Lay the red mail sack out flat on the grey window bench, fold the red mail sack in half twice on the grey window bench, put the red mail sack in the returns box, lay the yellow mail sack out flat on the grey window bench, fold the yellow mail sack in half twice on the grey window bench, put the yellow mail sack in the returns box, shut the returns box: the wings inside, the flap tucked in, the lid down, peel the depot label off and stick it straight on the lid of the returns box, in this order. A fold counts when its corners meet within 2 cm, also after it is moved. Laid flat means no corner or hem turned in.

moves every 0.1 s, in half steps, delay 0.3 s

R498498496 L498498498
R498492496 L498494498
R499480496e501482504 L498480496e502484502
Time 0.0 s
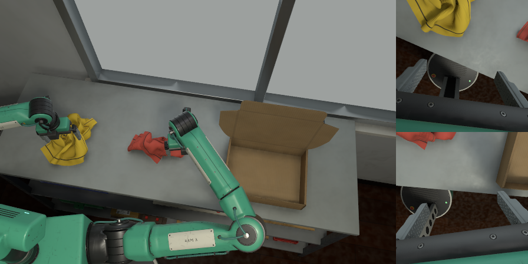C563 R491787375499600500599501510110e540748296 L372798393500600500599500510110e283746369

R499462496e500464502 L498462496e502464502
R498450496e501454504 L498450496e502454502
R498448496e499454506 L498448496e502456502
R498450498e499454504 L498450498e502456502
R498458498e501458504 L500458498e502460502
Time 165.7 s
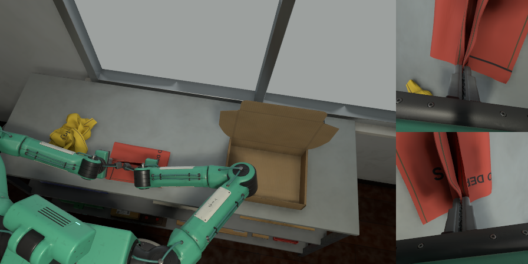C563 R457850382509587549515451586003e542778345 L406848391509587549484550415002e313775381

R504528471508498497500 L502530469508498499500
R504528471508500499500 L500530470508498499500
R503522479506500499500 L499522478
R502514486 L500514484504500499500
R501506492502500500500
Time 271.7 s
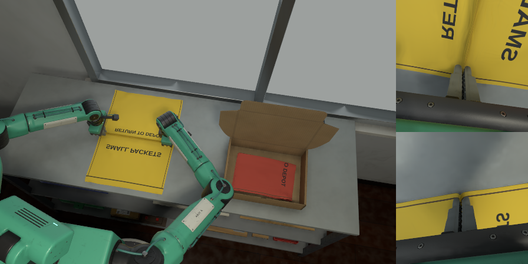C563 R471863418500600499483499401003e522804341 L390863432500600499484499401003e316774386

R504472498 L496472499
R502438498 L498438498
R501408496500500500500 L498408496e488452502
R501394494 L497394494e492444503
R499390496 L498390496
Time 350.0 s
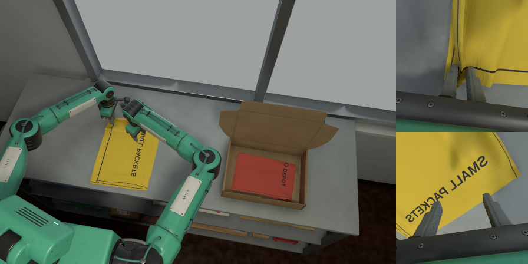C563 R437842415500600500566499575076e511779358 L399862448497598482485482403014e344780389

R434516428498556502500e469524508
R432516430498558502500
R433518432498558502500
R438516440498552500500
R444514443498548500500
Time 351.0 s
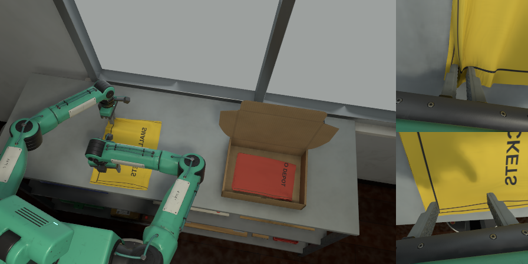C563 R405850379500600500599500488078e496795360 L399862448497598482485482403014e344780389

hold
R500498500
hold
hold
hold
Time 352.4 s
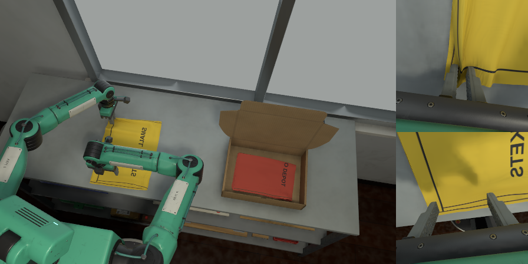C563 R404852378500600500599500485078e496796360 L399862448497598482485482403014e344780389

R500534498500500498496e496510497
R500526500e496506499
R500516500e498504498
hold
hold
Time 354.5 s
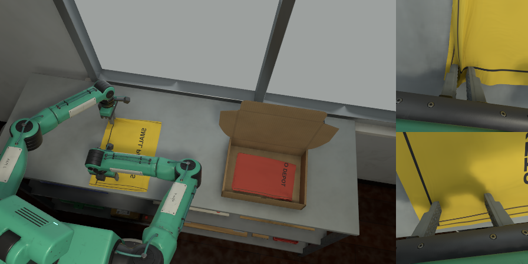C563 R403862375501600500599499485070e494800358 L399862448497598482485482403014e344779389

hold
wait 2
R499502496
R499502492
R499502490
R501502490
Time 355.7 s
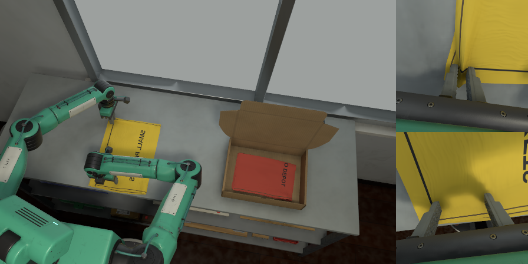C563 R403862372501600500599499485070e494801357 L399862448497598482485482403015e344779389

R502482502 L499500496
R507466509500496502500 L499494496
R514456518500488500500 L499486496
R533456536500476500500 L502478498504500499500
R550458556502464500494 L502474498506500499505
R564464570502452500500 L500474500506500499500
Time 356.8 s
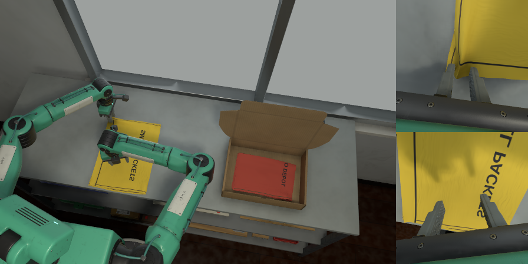C563 R421847394500600500594501533058e508785358 L399855448498599487485487402024e338775390

R560486589502442498500 L502474500506500499500
R556492591502442498497 L500476500506500499500e498482502
R552496590502442498500 L500476500506500499500
R550498588502442500496 L502476500508500499504
R545498585502444500500e464488519 L502476500506502499500
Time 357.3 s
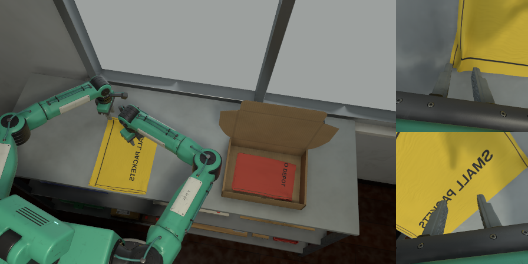C563 R439843418500600499563501578045e510778359 L399848449499600494485493401032e334770390

R542496577504450498497 L502478500506502499500
R530496557504462498500 L500484500
R519498536502476500500 L500490500
R508498515502488500500 L502492498502500498500
L501496496502500500503
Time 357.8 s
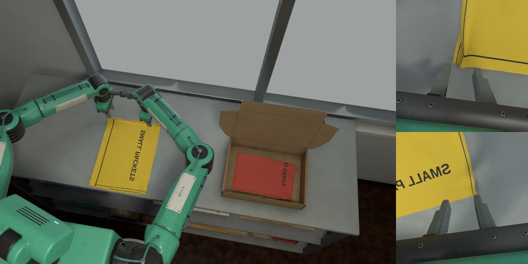C563 R451843440499600499521501598038e503775363 L400843450499600499484499401036e332767390

hold
R500498498 L499498496500500500500
L500498498
hold
hold
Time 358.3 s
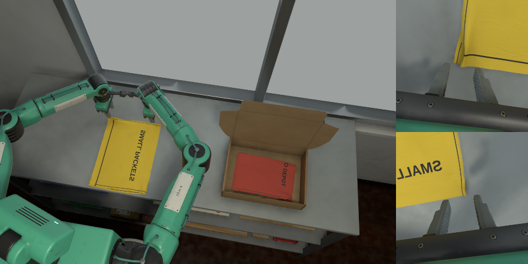C563 R452843442499600500516500599038e502775363 L400842450500600500484500401039e331766390

hold
hold
hold
R499498496
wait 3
R499506496498500500500 L509506495
R499514494496498501500 L523514489500500500492
R499526494496498501500 L540526483
R499538494494498499500 L552538479500498500478
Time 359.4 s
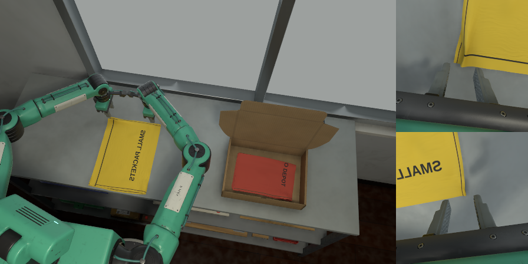C563 R452843442499600499516501599038e501776363 L401843450500600500484500401039e332767390

R499546492494498499500 L552546479
R499548494496500501500 L540548483502500500490e546528498
R499546494498500500500 L525546489e538526497
R497542494 L513540494
R498530496500500500500 L505530495
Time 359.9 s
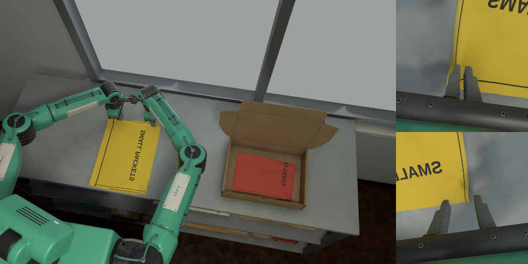C563 R451854441499600494515506599038e497781364 L413854446500600500485500401000e342773390

R499520496 L503520496
hold
L500500498
hold
R500498498
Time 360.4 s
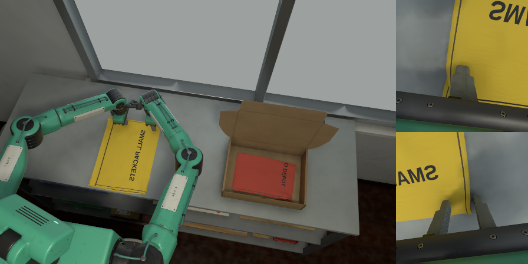C563 R451862440499600493515507599038e495785363 L415861445500600500485500401000e346777389

hold
R499502496
R499504496
R499504496
R500504498
R500506498
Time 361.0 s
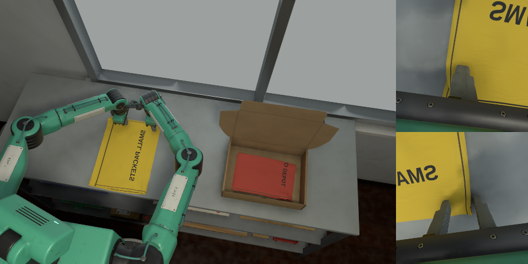C563 R451863440499600494515507599038e495786363 L415861445500600500485500401000e346777389

R499506496
R499508496
hold
hold
L494500499
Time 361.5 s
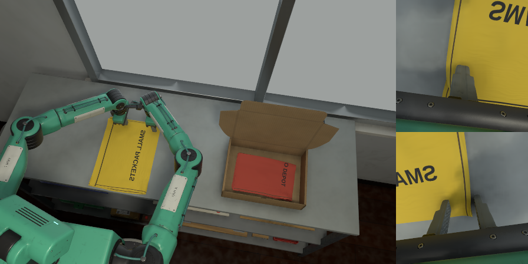C563 R451863440499600494515506599038e494786363 L415861445500600500485500401000e346777389

L486500502
R499506496 L478498505
L474498505
L472500504
L470500504
L471498506
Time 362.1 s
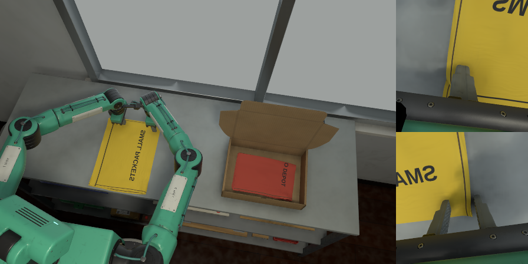C563 R451863440500600494515506599038e494786363 L411861446500600500485500401000e342777389

L472498506
L472498506
L471498508e492496501
L471498508
L473498508
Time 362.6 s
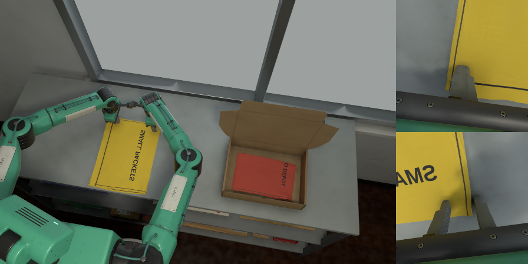C563 R451863440500600494515506599038e494786363 L403861448500600500485500401000e336778389

L478500505
L486498502
L492498501
hold
hold
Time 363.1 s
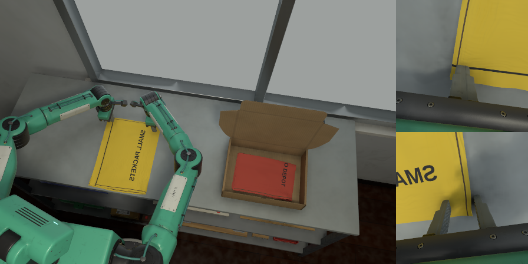C563 R451863440500600494515506599038e494786363 L397862450500600500485500401000e333777389

hold
L503500496
L509502493
L511504493
L505504495
L502504498
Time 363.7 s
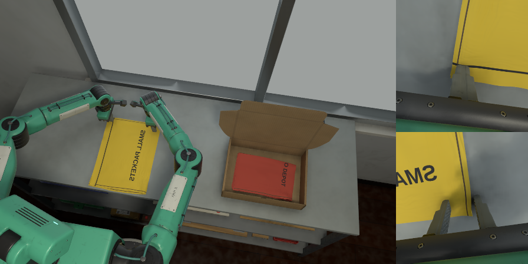C563 R451863440500600494515506599038e494786363 L398862450500600500485500401000e333777389

L500506498
hold
L500504498
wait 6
L500492498
L502486498
L504478499498500500500
R499504496 L506470499496500501519
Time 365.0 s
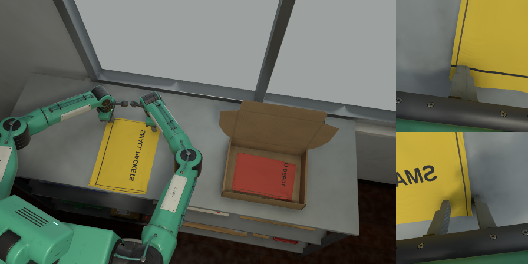C563 R451863440500600494515506599038e494786363 L398862449500600500485500401000e333777389

L510470501494500501500
R499506496 L512476500492498501530
L510484499
L506488499496500501500
hold
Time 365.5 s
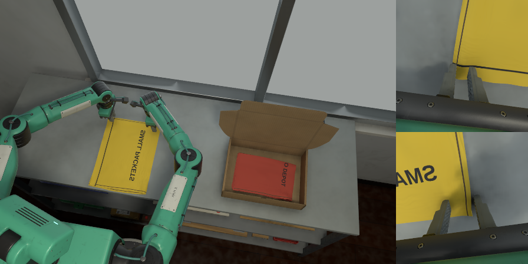C563 R451863440500600494515506599038e494786363 L400856450499600496485495401038e336775390

hold
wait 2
L500504500
L498512500
L498522498502500500500
L498528498
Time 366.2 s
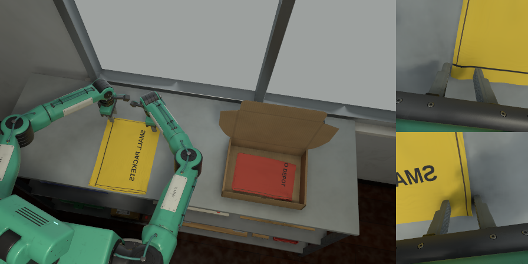C563 R451863440500600494515506599038e494786363 L401854450499600494485494401038e338775390

L496524501
L498516500
hold
L500500498
hold
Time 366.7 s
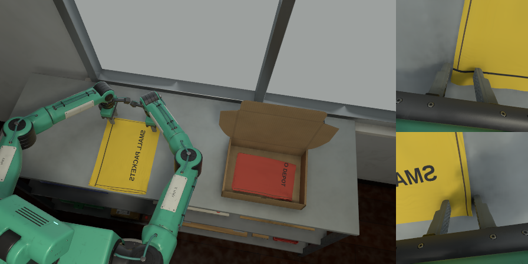C563 R451863440500600494515506599038e494786363 L401861450499600494485494401038e339778389

hold
L500500498
L500504498
L499508496
L499508496
L500508498
L500510498
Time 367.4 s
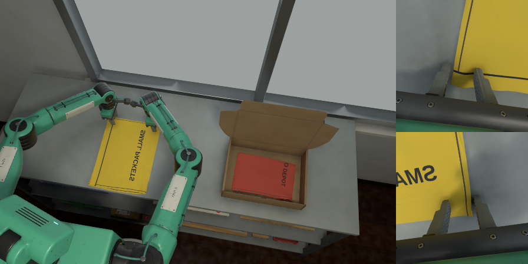C563 R451863440500600494515506599038e494786363 L401862450499600495485494401038e339779389

hold
hold
hold
R499508496
hold
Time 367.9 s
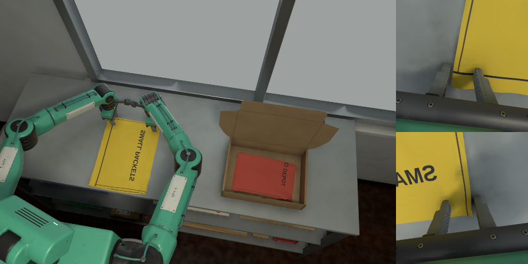C563 R451863440499600494515506599038e494786363 L401863450499600495485495401038e340780389

hold
R499506494498500500490 L499510494500500500491
R499506490 L499510490
R498506486496500501490 L498510486498500498482
R498508486 L496508486496500499500
R498508486496500501490 L496510486494500501490
R498508484494500501500 L496508484494500501500
R500508484494500501495 L496510484494500501495
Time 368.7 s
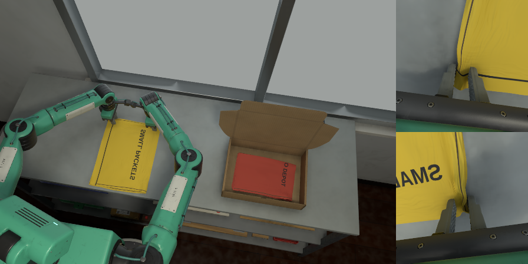C563 R451863439499600492515508599019e495786363 L401863449499600494485494401020e338780389

R500508484492500501500 L496508484494500501495
R502508488 L496510486494500503500
hold
hold
R503508494498500498490
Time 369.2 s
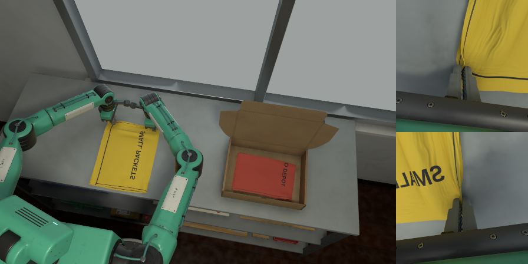C563 R450863436498599488515512598003e495787363 L400862446499599489485489402004e338780389

hold
hold
R501500492502500500500 L497502492502500500500
R501492490506500499500 L496494488506502499500
R500476486512502496500 L496478484510504499500
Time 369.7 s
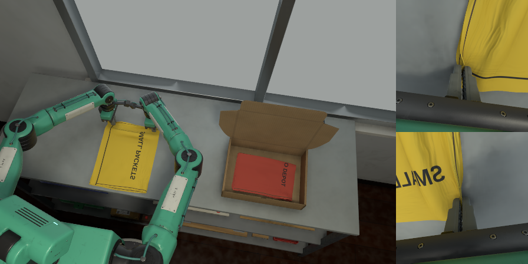C563 R450863436498599487515513598003e495787363 L400862446499599488485488402004e338780389

R500460482516504496500 L494462483516504498500
R497454478518504498500 L495454480518504498500
R497456480518504498500 L495458480516504498500
R498466486514504498500 L498468486512502498500
R499478492508504499500 L499480492508502499500
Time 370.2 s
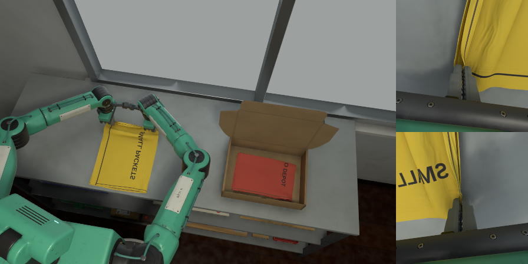C563 R450858433500600497517503599003e506784360 L399857443500600498483498402003e327775389

R499492496504502499500 L498490496
L498496498
hold
hold
hold
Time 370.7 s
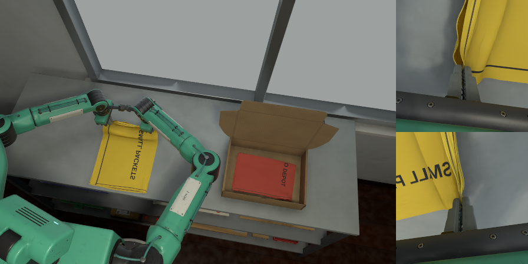C563 R449851431501600506519494598003e510782358 L399851441501600506481506402003e323772388

R498490488504498498500 L498490488504500499500e496490501
R497480476508498497500 L497480474508498499500
R495464458514498498500e536478485 L494464456514496498500
R493454444518496498500 L492454441518496498500
R491450433520494497500 L491450429520496497500
R488456423520496495500 L490456421522496497500
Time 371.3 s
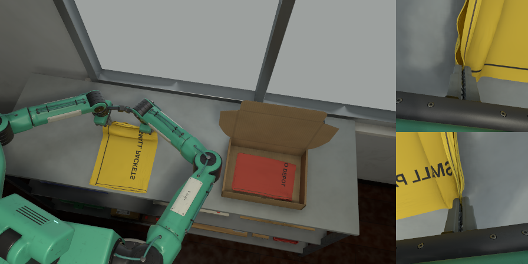C563 R449849428503599510518489598003e515779356 L399848437502599510482510402003e317768387

R487466419520498495500 L489468415522496495500
R489480419518498498500 L488480411518498496500e464486487
R489494417518498498500 L489492413516500498500
R490504421516500498500 L491502416516500500500
R491514429512500498500 L490516423514500498500
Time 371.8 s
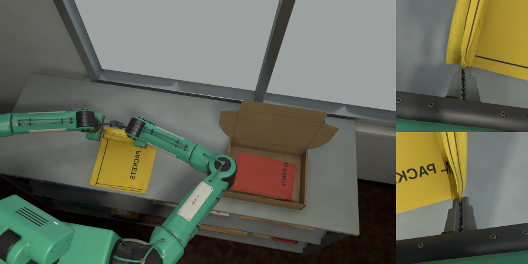C563 R446838409505595529514470594003e527775349 L396838417505595530486530406003e304762383

R491524435512500496500 L491524431512500498500
R492530437512500496500e503524492 L491530433510500499500
R492530439510500499500e501524492 L491532435510500499500
R493530442508500499500e499528492 L492530439508500499500
R493528448508500499500e495526495 L493526446508500501500
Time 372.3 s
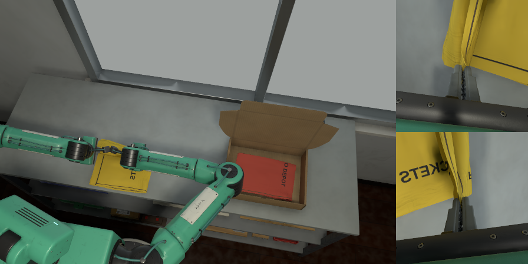C563 R444841389507590543513457589003e530781345 L393841396506590543487543411003e301767382

R495520460506500499500 L495520460506500501500
R497512474504500499500 L496512472504500499500
R498504488 L498504486
R499500496502500500500 L499500494
hold
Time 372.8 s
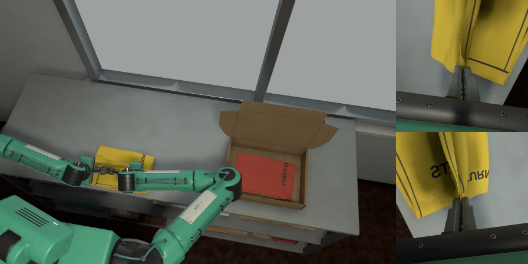C563 R442848376507587549513451586003e530787343 L391848383507587549487550414003e302775381

hold
R500498498
R499500496 L498500496502500500500
R499504492502500500500 L497506492
R496510486504500499500 L496512486504500499500
R495518478506500497500 L497518478506500499500
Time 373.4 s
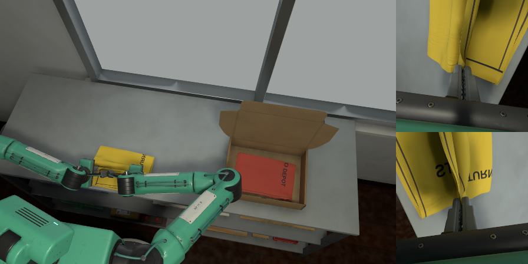C563 R442849375507587550513450586003e530787343 L391848382507587550487550414003e302775381

R494524472508500497500 L494524472508500499500e512524498
R494526471508500499500 L494526469508500499500
R496526470508500499500 L494526467508500499500
R496524472508500499500 L494526471508500499500
R495520476506500499500 L495522476506500499500
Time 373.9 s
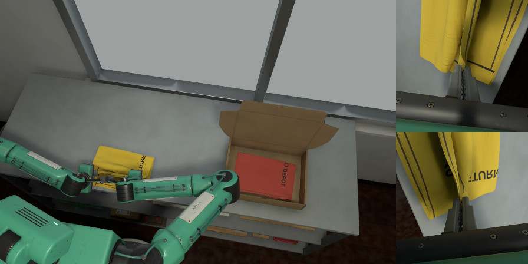C563 R441853371508584554512446583003e528793342 L390853377508584554488555417003e304781381

R496512484504500499500 L496514482504500499500
R498508488 L498506488
L499502494
hold
hold
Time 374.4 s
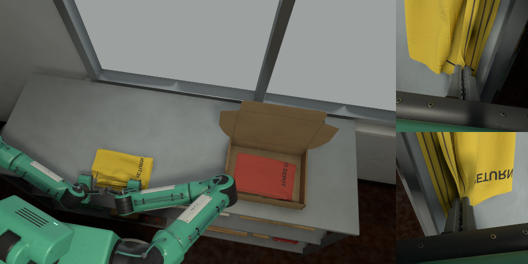C563 R440859365509581558512442580003e526798341 L389859371509581558488559420003e306788379

hold
hold
R500498498502500500523 L500498498500500500523
hold
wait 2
R499496496498500500500 L499496496
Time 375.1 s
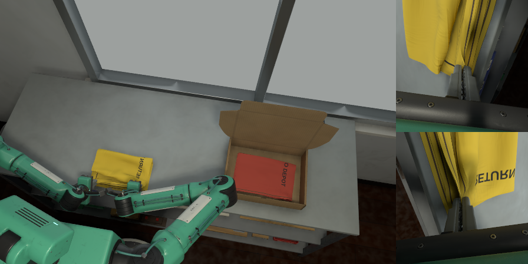C563 R440859365509581558512441580017e526798341 L389859370509581558488559420018e306788379

R499488492 L499488492498500500500
R498476484494500501500 L500478486494500501500
R497466478490500501500 L499468480490500503500
R497458478484502502500e505474509 L497460480482500504500e495464509
R498456486474502503500e509464511 L498456488474500503500
